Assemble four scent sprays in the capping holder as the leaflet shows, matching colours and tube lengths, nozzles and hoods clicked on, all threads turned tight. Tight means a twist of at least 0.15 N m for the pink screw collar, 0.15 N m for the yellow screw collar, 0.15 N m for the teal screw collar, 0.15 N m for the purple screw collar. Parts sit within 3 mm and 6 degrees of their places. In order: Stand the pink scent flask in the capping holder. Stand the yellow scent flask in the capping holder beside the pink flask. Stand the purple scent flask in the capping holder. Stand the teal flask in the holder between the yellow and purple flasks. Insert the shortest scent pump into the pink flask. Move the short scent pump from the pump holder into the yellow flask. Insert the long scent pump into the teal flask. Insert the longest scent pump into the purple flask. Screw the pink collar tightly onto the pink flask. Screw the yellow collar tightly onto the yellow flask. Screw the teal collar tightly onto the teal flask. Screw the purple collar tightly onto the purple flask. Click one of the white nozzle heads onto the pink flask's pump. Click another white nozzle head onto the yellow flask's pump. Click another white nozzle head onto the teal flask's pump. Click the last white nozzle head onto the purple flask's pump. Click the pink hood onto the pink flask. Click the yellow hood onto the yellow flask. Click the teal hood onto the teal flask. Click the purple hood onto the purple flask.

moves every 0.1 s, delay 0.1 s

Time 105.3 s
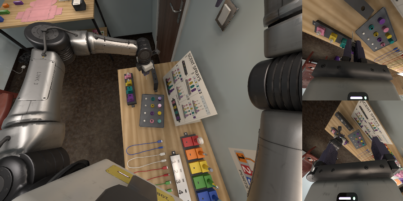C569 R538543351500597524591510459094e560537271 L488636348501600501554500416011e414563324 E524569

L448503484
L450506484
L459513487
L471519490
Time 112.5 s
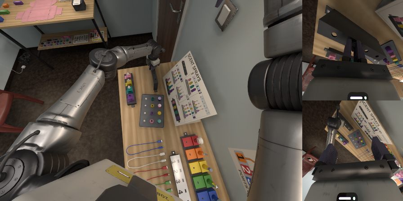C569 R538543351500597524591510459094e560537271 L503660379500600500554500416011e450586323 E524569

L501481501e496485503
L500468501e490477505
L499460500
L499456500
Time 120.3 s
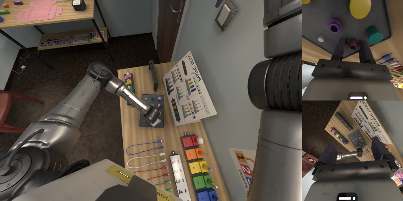C569 R538543351500597524591510459094e560537271 L500683281500600499564500423042e437602319 E524569

L501503500
hold
L500500500500500500460
L500500500500500500460
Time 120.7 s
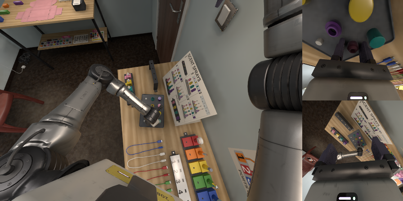C569 R538543351500597524591510459094e560537271 L500686281500600500564500423042e438604319 E524569

L500500500500500500460
L500500500500500500464
hold
hold
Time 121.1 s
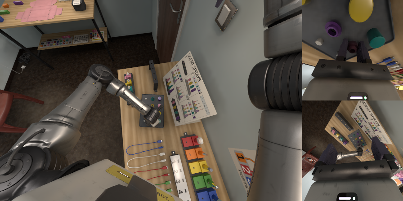C569 R538543351500597524591510459094e560537271 L500686281500600500564500423027e438604319 E524569

hold
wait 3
L500491500500498500500e500493503
L499482502500494500500e497488505
L495477511500482500500
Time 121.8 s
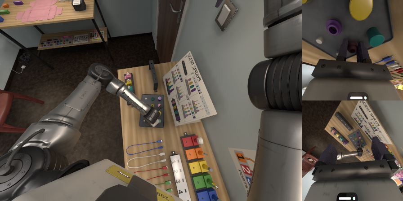C569 R538543351500597524591510459094e560537271 L500684281500600500566500425027e438603319 E524569

L489477522500471500500
L482479534500469500500
L477481543500473500500
L475482547500473500500e460481501
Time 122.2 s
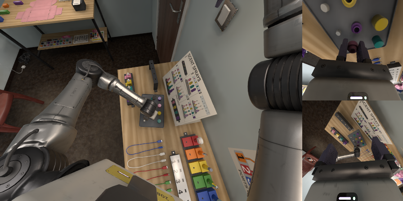C569 R538543351500597524591510459094e560537271 L495675291500600500589500454027e428598321 E524569

L475483548500471500500e462479500
L476483548500470500500
L476484547500469500500
L475484548500468500500
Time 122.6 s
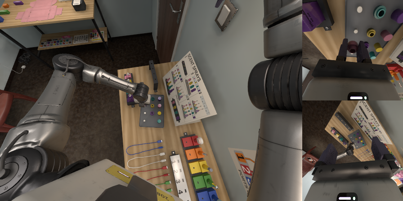C569 R538543351500597524591510459094e560537271 L485668311500600500600500493027e412590321 E524569

L475484547500468500500
L476483548500468500500
L476483548500468500500e483487496
L476483548500468500500
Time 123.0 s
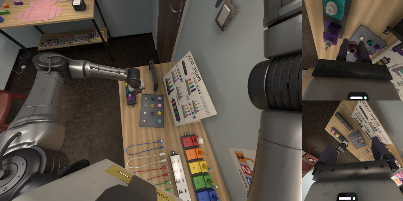C569 R538543351500597524591510459094e560537271 L475661331500600499592500539027e400586318 E524569

L475483547501468501500
L475484547501468501500
L476484547500468500500
L476485548500470500500
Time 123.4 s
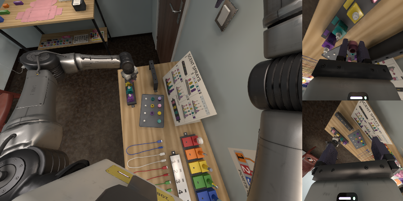C569 R538543351500597524591510459094e561537271 L464654351500600500565500576027e395582317 E524569

L476488548500470500500
L477498545501464500500e507497504
L481511538501458500500
L488527523501461501500
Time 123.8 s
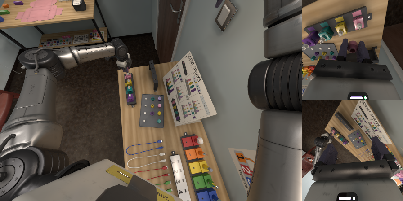C569 R538543351500597524591510459094e560537271 L455651370501600500521500598027e396580318 E524569

L496537508500470501500
L500534500500483500500
L501522499501493500500
L500510500
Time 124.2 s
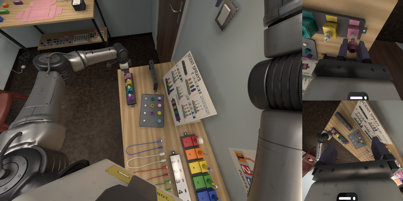C569 R538543350500597524591510459094e560537271 L453663374500600499484501599027e401586319 E524569

hold
hold
hold
hold
L500505500
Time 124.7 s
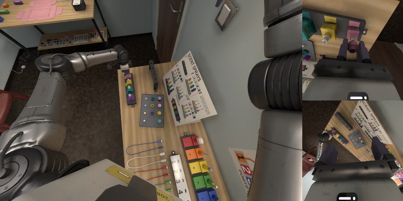C569 R538543351500597524591510459094e560537271 L453665374500600500484500599027e401588318 E524569

L500510500499500500500
L500513500
L501513500
L501511500
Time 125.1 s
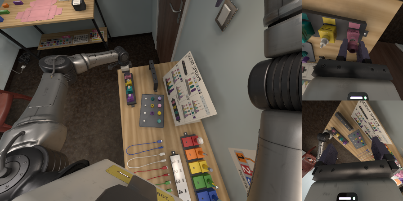C569 R538543351500597524591510459094e560537271 L453669374500600499484501599027e403589318 E524569

L500509500
L499507500
L500506500
hold
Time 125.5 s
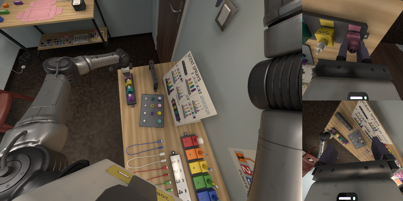C569 R538543351500597524591510459094e560537271 L453672374500600499484501599027e404592318 E524569

L500501500
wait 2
L500501500500522500500e502498501
L500501500500544500500
L500501500500555500500
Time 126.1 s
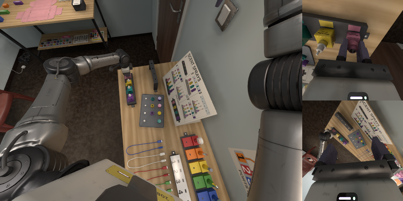C569 R538543351500597524591510459094e560537271 L453673374500600500494500600027e404592318 E524569

L500501500500555500500e501499501
L500501500500556500500
L500501500500555500500
L500501500500555500500e501499501
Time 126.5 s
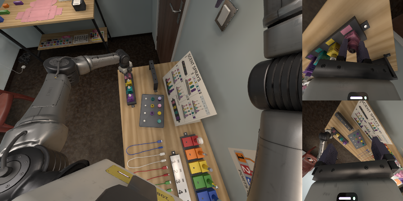C569 R538543351500597524591510459094e560537271 L453673374500600500567500575027e405591318 E524569

L500501500500555500500
L500501500500556500500
L500501500500555500500e501499501
L500501500500555500500
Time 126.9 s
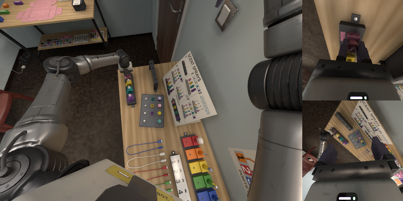C569 R538543351500597524591510459094e560537271 L453673374500600500600500505027e404591319 E524569

L500501499500555500500
L500501499500556500500
L500501500500555500500e502498501
L500501500500555500500
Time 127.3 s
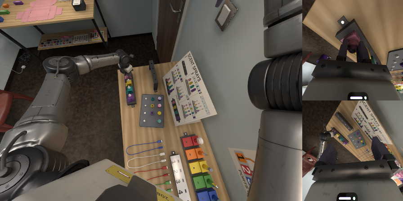C569 R538543351500597524591510459094e560537271 L453673374500600500580500441027e404591319 E524569

L500501500500555500500
L500501500500555500500
L500501500500556500500e501499501
L500501500500556500500
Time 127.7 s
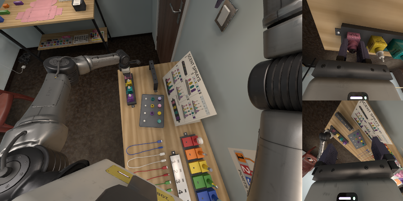C569 R538544351500597524591510459094e561537271 L453674374500600500505500400027e405591319 E524569

L500501500500555500500
L500501500500555500500e501499501
L500501500500555500500
L500501500500555500500
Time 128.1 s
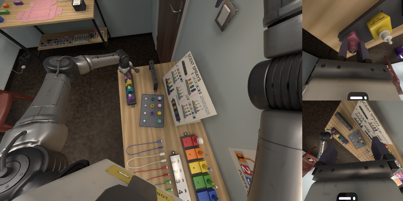C569 R538543351500597524591510459094e560537271 L453673374500600500432500426027e405590319 E524569

L500501500500555500500
L500501500500556500500e502498501
L500501500500556500500
L500501500500555500500
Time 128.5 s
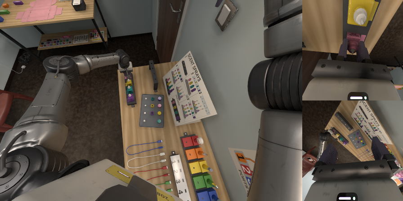C569 R538543351500597524591510459094e560537271 L453673374500600500400500497027e405590319 E524569

L500501500500551500510
L500501500500533500509
L500501500500514500500
hold
